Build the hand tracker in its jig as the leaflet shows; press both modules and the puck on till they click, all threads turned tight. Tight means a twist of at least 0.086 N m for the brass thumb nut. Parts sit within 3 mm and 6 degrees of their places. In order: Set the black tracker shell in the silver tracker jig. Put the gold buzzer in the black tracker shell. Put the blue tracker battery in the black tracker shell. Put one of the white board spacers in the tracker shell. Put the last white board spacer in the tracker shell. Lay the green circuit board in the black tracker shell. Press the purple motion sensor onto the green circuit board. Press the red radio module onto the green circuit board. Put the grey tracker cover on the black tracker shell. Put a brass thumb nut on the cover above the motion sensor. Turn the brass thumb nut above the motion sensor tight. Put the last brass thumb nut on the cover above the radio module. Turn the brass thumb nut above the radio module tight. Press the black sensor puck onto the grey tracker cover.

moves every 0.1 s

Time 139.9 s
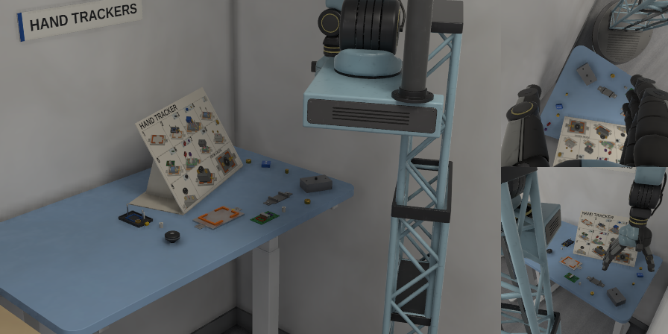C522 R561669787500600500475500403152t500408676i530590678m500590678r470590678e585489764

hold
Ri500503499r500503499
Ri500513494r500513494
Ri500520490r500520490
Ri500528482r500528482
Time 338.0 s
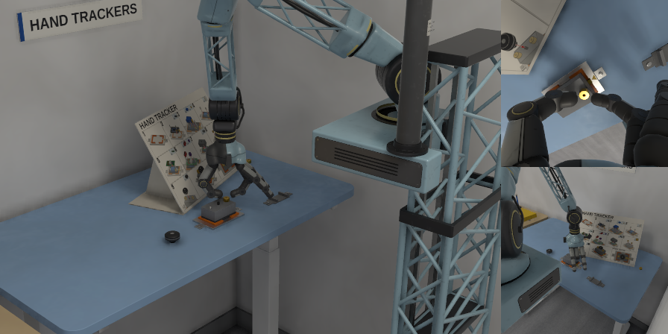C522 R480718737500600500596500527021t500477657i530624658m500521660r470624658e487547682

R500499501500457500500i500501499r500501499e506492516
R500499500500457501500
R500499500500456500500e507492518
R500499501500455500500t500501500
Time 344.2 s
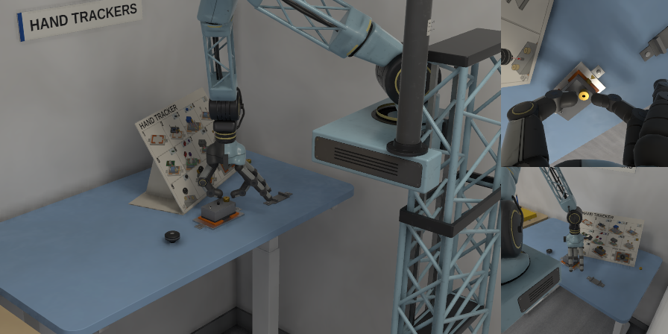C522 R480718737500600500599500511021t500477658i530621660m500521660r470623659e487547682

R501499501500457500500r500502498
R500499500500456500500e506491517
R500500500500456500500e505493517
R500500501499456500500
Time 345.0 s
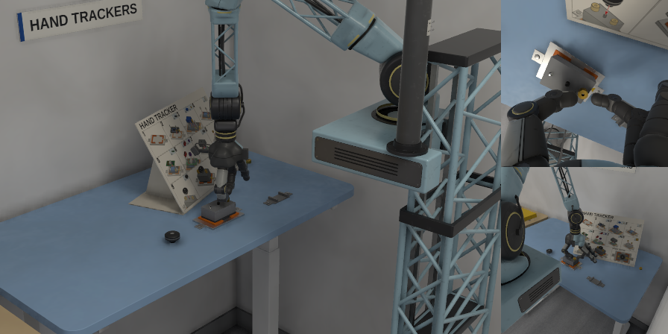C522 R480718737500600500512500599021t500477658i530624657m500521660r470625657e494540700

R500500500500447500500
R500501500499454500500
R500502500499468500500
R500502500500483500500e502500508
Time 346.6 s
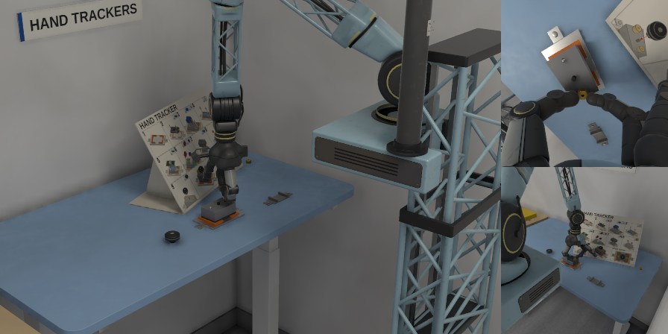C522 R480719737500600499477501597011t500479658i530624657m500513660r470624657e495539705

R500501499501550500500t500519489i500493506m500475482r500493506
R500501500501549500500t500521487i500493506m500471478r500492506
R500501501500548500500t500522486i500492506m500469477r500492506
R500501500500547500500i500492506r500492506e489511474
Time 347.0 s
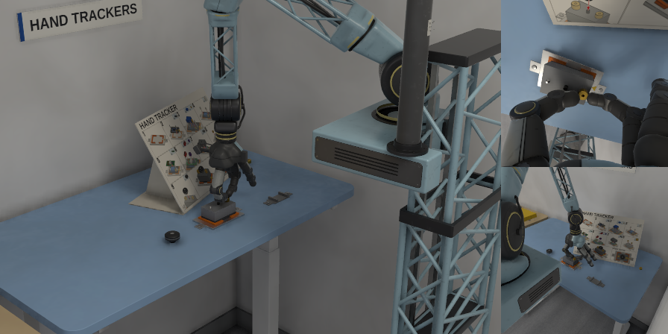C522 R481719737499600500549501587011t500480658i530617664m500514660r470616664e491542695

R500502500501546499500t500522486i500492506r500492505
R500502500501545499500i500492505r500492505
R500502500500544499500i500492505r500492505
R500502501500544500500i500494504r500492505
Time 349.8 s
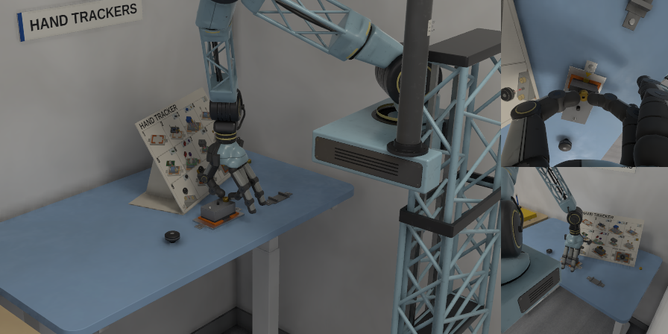C522 R481719737499600500590500456011t500481659i530600675m500515660r470598676e485550677

hold
hold
hold
hold
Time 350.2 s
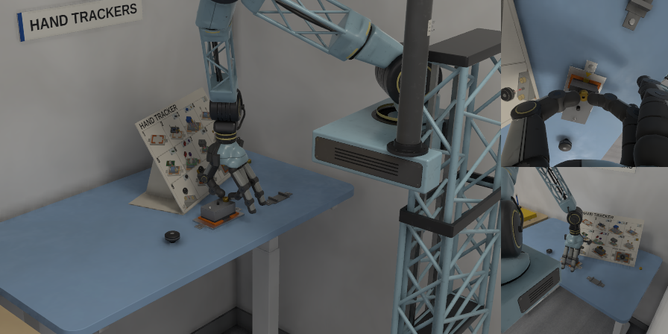C522 R481719737499600500590500456010t500481659i530600675m500515660r470598676e485550677

hold
hold
hold
hold
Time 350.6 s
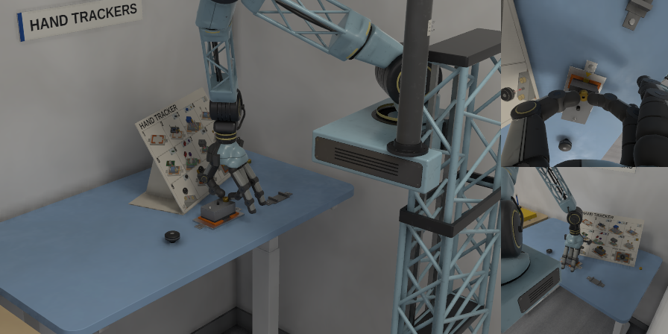C522 R481719737499600500590500456010t500481659i530600675m500515660r470598676e485550677

hold
hold
hold
hold
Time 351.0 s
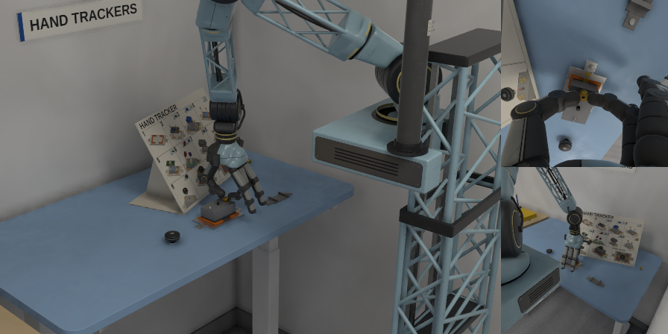C522 R481719737499600500590500456010t500481659i530600675m500515660r470598676e485550677

hold
hold
R499502500500511499500
R499503500500524499500
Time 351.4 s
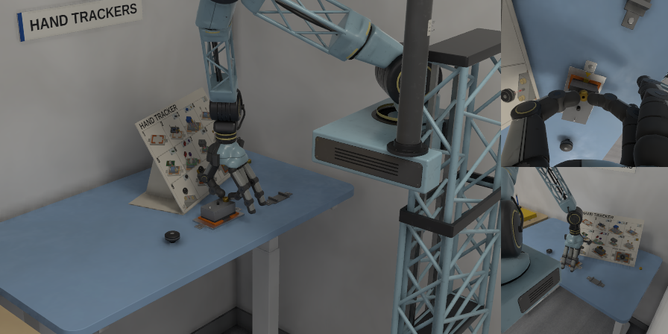C522 R481719737500600500587500450011t500481659i530600675m500515660r470598676e485551677

R499503500500534500500
R498502500500539500500e496508490
R498502500500539499500i500499500m500469478r500499500
R497503500500537499500
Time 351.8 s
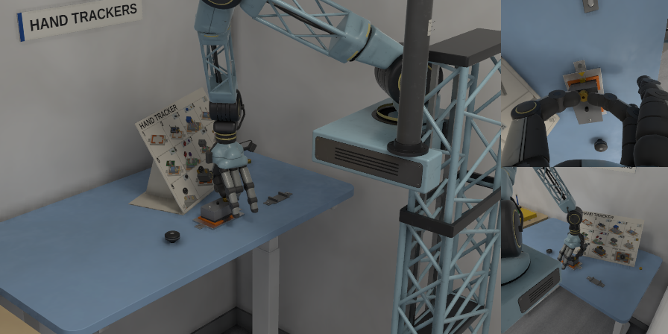C522 R481719736500600500549500413010t500481659i530599675m500515660r470597676e484553673

R498503501500528500500
R499503501500514500500i500497501r500498501
hold
Ri500496501
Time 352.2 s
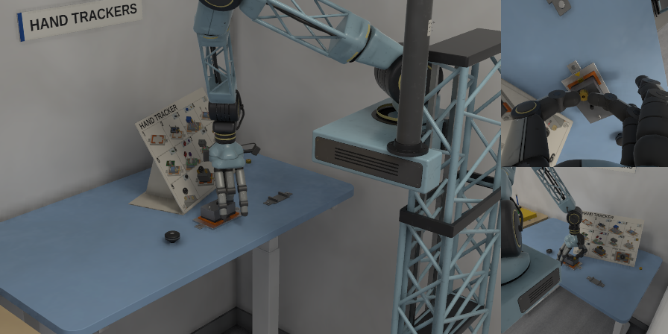C522 R480719736500600500526500403011t500481659i530597675m500515660r470595676e484554672

hold
Rt500511493i500500501m500482490
Rt500499500i500502499m500499500r500501500
Rm500500501
Rm500501500
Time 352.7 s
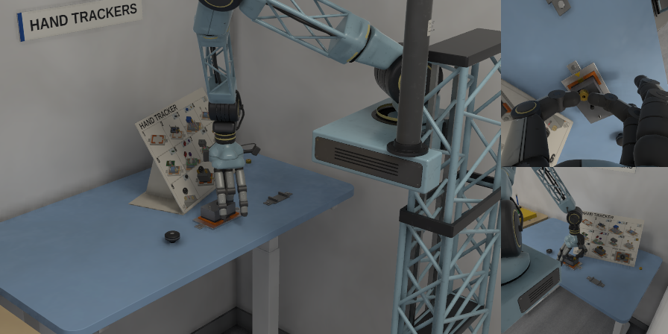C522 R480719736500600500525500403012t500481658i530596676m500516660r470596676e484554672

Rt500498500i500501500
Rt500498500m500501500
Rt500495500i500502499m500505500r500501499
R500501501t500493500i500514492m500509500r500513492
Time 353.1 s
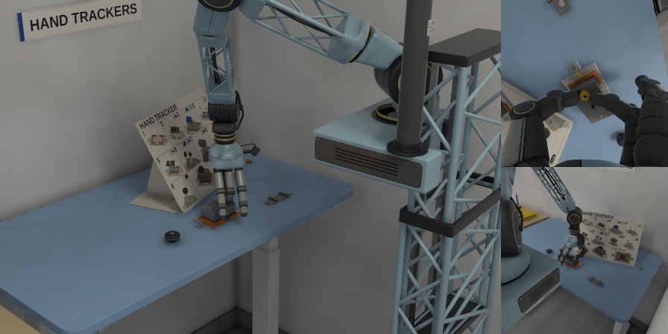C522 R480719736500600500525500403018t500478658i530598675m500519660r470596676e483554672

Rt500493500i500518489m500511500r500520487
Ri500520488m500506500r500522486
Ri500515489m500502500r500517488
Ri500510492m500499500
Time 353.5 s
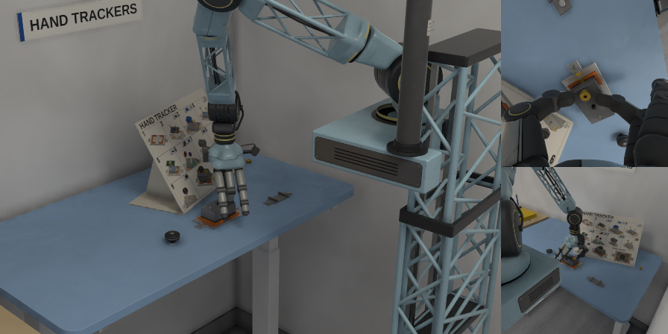C522 R480719736500600500526500403031t500472658i530619661m500527660r470620661e483554672

R500499500i500506495r500506495
R500498500i500504497
R501494501
R501488502e504493494
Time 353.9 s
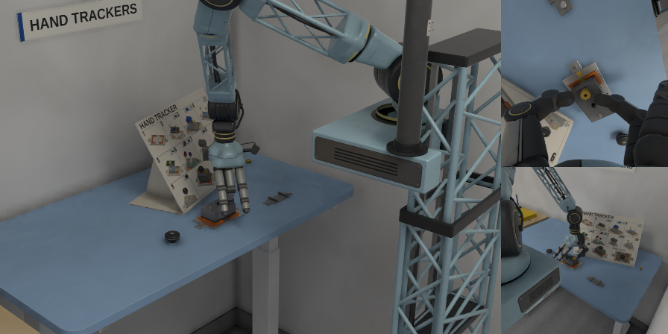C522 R480718737500600500526500403031t500472658i530625657m500526660r470624658e484553672

R502483508502500503500r500501499
R505481519505499508500
R508484529507498511500e512478525
R510489533508498512500e504492517
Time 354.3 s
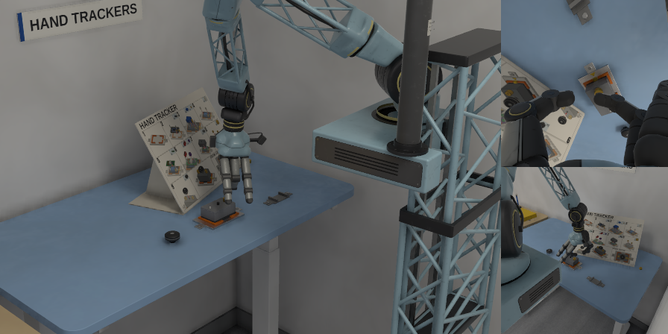C522 R482711746488599507527510404031t500472658i530625657m500526660r470625657e488545677

R510493532509498511500e494509501
R509494533510497510500e489520495
R511495544511496509500e485528500
R514497555511496507500e482533510
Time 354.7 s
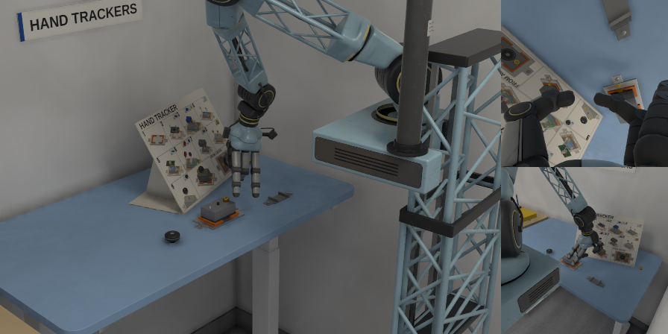C522 R486708763474594520529527408031t500472658i530625657m500526660r470625657e484552678

R515499560510496503500e484531522
R514501561508495499500e488526531
R514503561506495497500e491525535
R514504561506496497500e493526536
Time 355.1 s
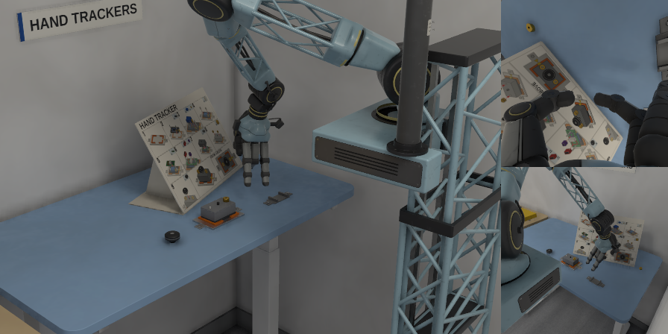C522 R492709789474592528536536414031t500472658i530625657m500526660r470625657e479563691

R513506560506496497500e495526538
R512507560504496496500e498525541
R510509561499496494500e503521547
R508510560495496491500e507521551
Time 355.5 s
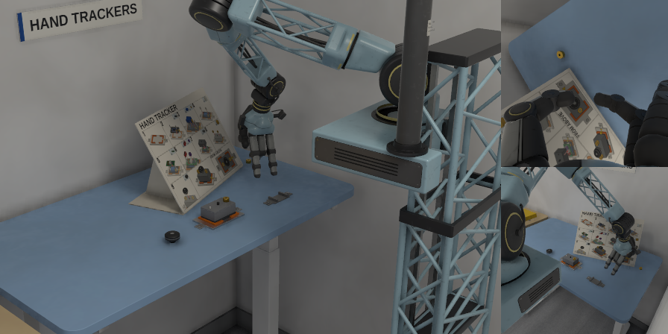C522 R497712815479594528544534417031t500472658i530625657m500526660r470625657e479573709

R505510553490496489500e503533543
R502511544486497489500e501542536
R500512537485498489500e505542538
R499513534485499490500
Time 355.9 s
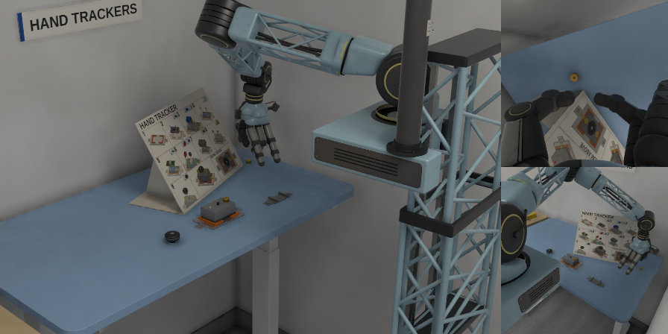C522 R498717833495600507552509415031t500472658i530624657m500526660r470625657e480589727

R499515527487499492500
R497517518493499495500
R496515510497500498500
R497510504
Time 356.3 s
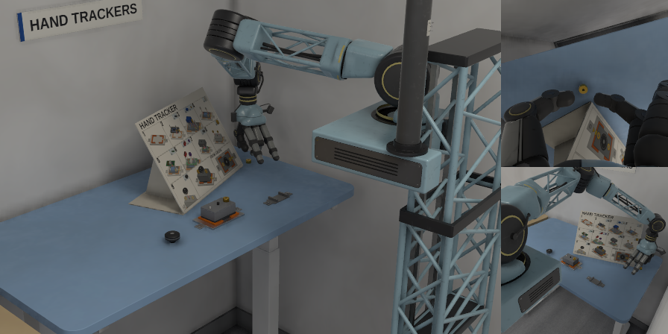C522 R497724840503600496552495415031t500472658i530624657m500526660r470625657e485601740

R499506501
R500502500
hold
hold
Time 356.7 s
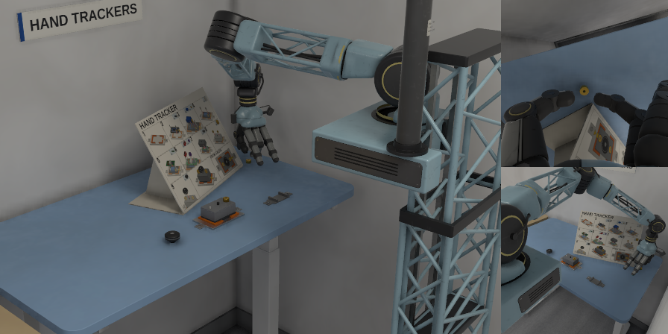C522 R497725840502600497552496415031t500472658i530624657m500526660r470625657e485602740

hold
hold
R500503499t500503500m500497500
R499507498t500505500m500495500
R499509498m500495500
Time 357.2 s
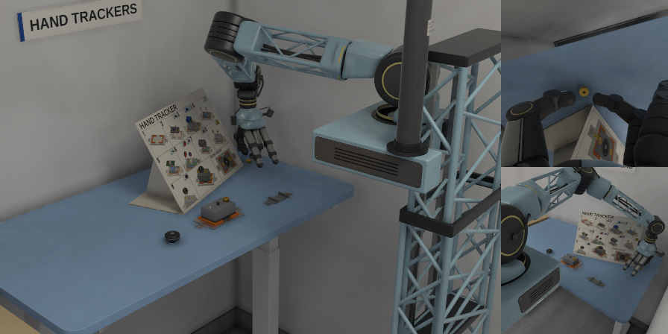C522 R496727839502600497552496415025t500474658i530624657m500523660r470625657e485602740

R499509498t500504500m500495500e499508500
R500508499t500503500m500495500e499507499
R500507500t500503500m500495500e500506501
R499505500t500504499m500495500
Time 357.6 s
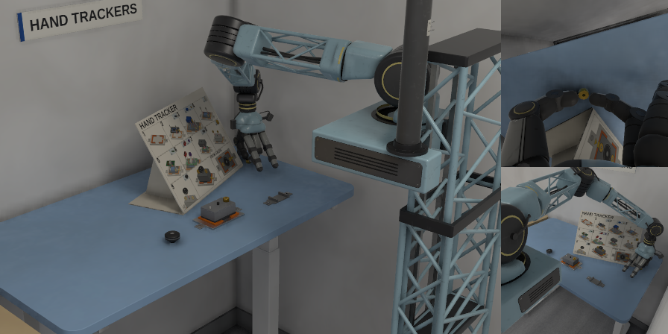C522 R496730839502600497552496415016t500478659i530624657m500517660r470625657e485605740

R500503500t500504499m500495500
Rt500504499m500495500
Rt500499500m500499500
Rt500501498i500499501m500496497r500498502
Rt500502498i500496503m500495497r500493506
